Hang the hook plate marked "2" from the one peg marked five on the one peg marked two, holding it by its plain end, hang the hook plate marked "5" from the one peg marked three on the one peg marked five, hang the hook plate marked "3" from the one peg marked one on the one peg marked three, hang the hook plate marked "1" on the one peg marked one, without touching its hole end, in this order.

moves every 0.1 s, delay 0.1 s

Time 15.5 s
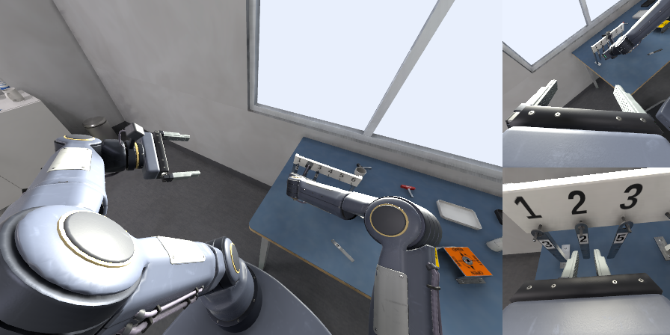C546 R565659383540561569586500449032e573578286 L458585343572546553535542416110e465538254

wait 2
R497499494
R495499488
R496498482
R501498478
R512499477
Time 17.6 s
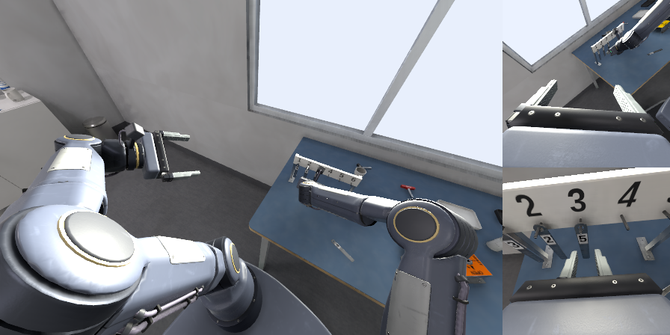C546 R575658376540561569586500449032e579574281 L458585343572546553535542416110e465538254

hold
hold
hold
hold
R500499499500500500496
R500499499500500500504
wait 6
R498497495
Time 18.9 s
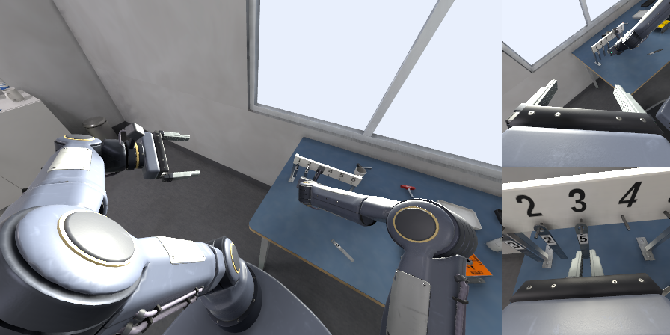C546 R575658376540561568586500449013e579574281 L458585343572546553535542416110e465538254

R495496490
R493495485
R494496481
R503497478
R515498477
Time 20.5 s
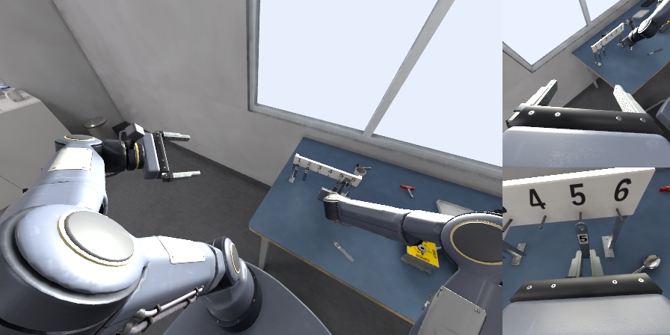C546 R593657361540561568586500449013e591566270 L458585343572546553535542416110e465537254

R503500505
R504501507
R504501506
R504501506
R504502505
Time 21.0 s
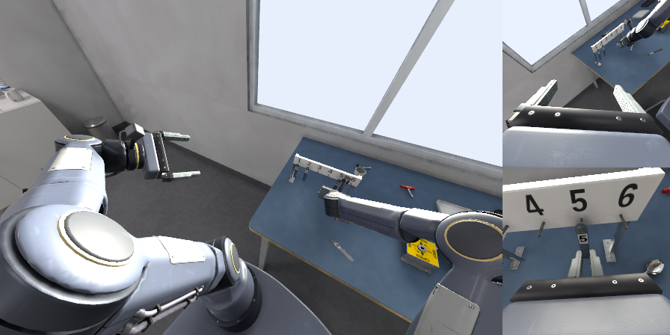C546 R594658364540561568586500449013e591568271 L458585343572546553535542416110e465538254

hold
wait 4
R500499499500500500519
hold
hold
hold
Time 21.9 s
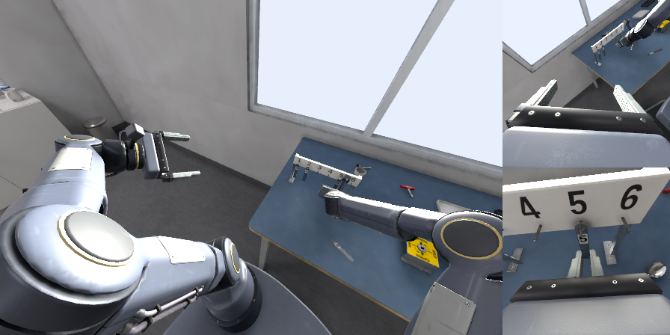C546 R595659366540561568586500449019e591569272 L458585343572546553535542416110e465537254

hold
hold
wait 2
R497499494
R493499489
R486499488
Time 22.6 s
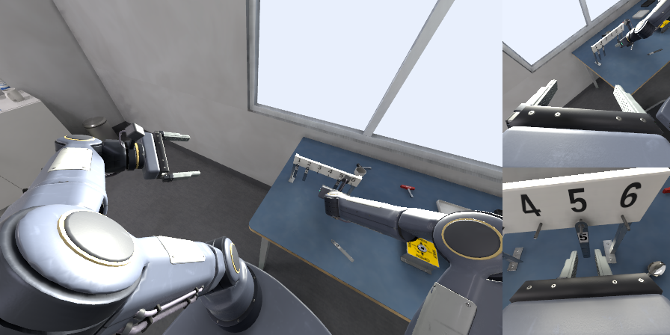C546 R594659364540561568586500450032e591569272 L458585343572546553535542416110e465537254

R479499491
R470499503
R463499515501500499500
R457499523
R453500525
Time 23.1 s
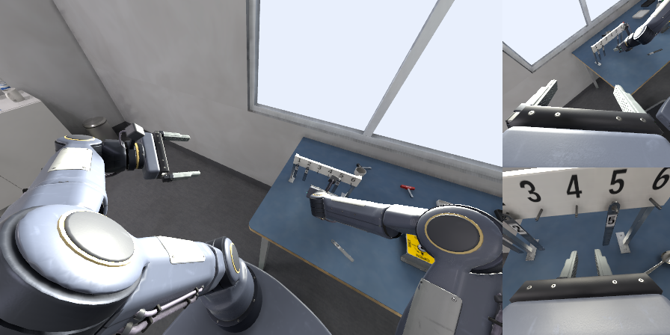C546 R580659366540560569586500449032e585568275 L458585343572546553535542416110e465537254

R453500525
R454499524
R457499523501500500500
R463499522
R479499522
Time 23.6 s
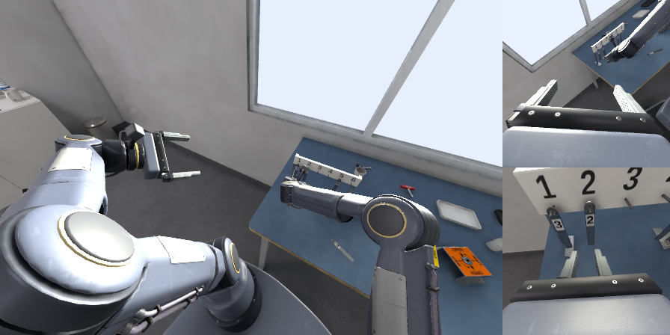C546 R557659379541560569586500449032e570576285 L458585343571546553535542416110e465538254

R493498521
R503499517
R505499511
R504499505
hold
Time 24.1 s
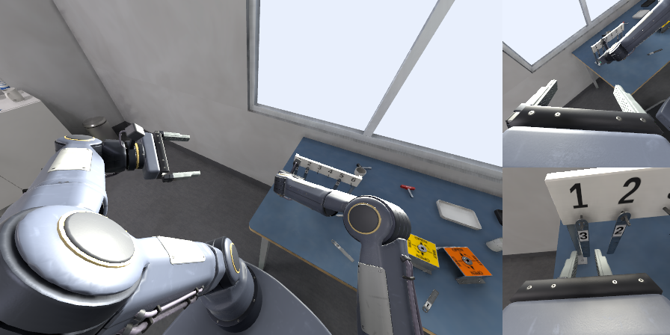C546 R555659388541560569586500449032e565583290 L458585343572546553535542416110e465538254

hold
R500499499501500499477
hold
R500499499500500500500
hold
hold
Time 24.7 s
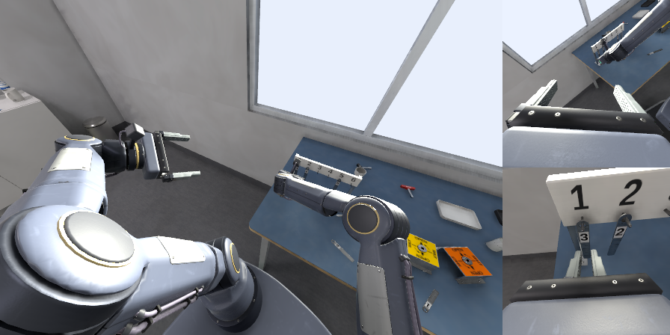C546 R555659388541559569586500449014e565583290 L458585343572546553535542416110e465538254

hold
R500499498500500500496
R500499498500500500504
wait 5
R498497496
R496496491
R493495485
R493496481
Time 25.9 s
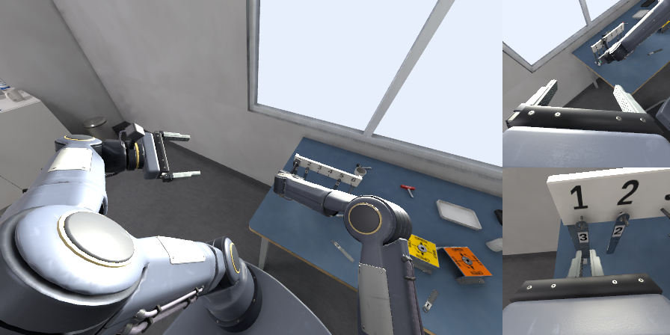C546 R554658386541559569586500449013e565581289 L458585343572546553535542416110e465538254

R502497478
R515498477500500500500
R530498476
R538499476
R537500481
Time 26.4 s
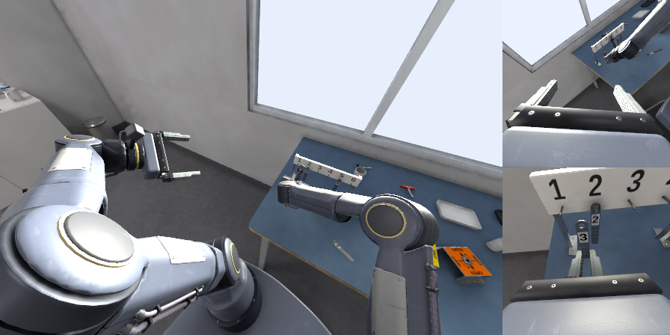C546 R558657376541559570586500450013e570574284 L458585343572546553535542416110e465538254

R530500489
R521501498
R514501505
R506500505
hold
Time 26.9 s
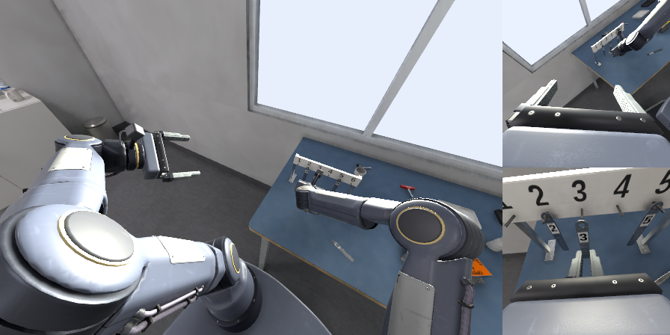C546 R572658372541559569586500449013e578572280 L458585343572546553535542416110e465537254

hold
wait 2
R501500501
R503501504
R504501506
R505500506
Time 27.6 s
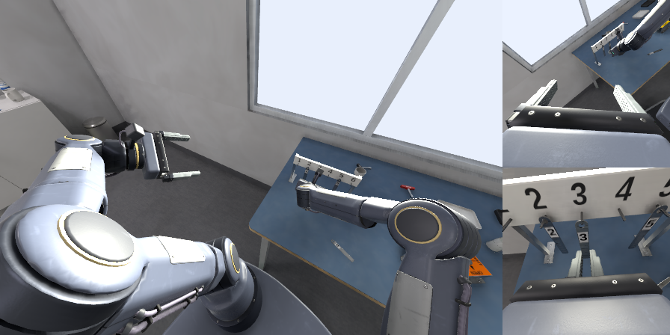C546 R573658374541559569586500449013e579573281 L458585343572546553535542416110e465538254

R504501506
R504501505
R502501502
hold
hold
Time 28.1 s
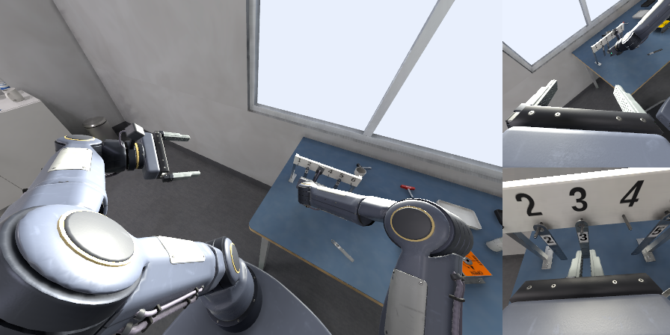C546 R575659377541559569586500449013e579575282 L458585343572546553535542416110e465537254

R500499499500500500519
hold
hold
hold
hold
hold
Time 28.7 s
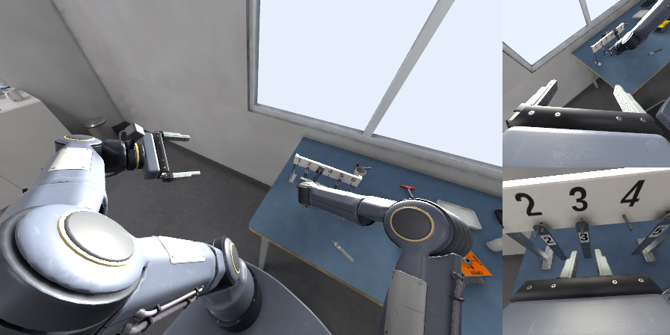C546 R575659377541559569586500449032e579575282 L458585343572546553535542416110e465538254

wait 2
R498498493
R496498485
R499495471499498497500
R505493460496496494500e503476481
R513490456492492489500
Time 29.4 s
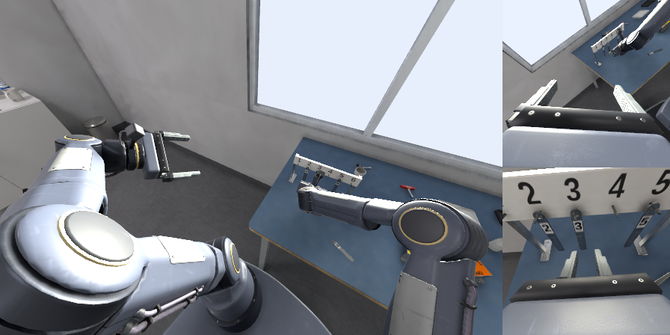C546 R575658369541559569587497451032e580572280 L458585343572546553535542416110e465537254

R519489457488488484500
R522489462486487482500
R523490466485486481500
R523491469485486482500
R524491470485486483500
